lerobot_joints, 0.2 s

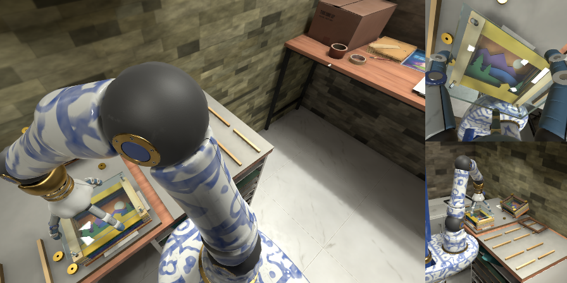R joints -27 11 11 116 -3 53 130, 363 225 109, 0 -1 -100, -1 -100 1, 142, tips 0 -86 143, 80 47 140, -81 47 139. Torso joints 543. Base. Camera 0 103 663, 50 -40 -77, -63 -78 0
{"j1.pos": -27.5, "j2.pos": 11.1, "j3.pos": 10.6, "j4.pos": 116.4, "j5.pos": -3.4, "j6.pos": 53.2, "j7.pos": 130.5, "grip.pos": 100, "thumb_x.pos": 0.0, "thumb_y.pos": -86.4, "thumb_z.pos": 143.3, "index_x.pos": 79.6, "index_y.pos": 46.6, "index_z.pos": 140.2, "middle_x.pos": -81.5, "middle_y.pos": 46.6, "middle_z.pos": 139.0, "t1.pos": 543.3, "forward.pos": 0.0, "left.pos": 0.0, "turn_left.pos": 0.0}

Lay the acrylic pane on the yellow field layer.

{"j1.pos": -27.5, "j2.pos": 11.4, "j3.pos": 10.5, "j4.pos": 116.9, "j5.pos": -3.5, "j6.pos": 52.4, "j7.pos": 130.6, "grip.pos": 100, "thumb_x.pos": 0.0, "thumb_y.pos": -81.8, "thumb_z.pos": 145.2, "index_x.pos": 68.8, "index_y.pos": 42.9, "index_z.pos": 145.3, "middle_x.pos": -71.1, "middle_y.pos": 42.9, "middle_z.pos": 144.1, "t1.pos": 543.4, "forward.pos": 0.0, "left.pos": 0.0, "turn_left.pos": 0.0}
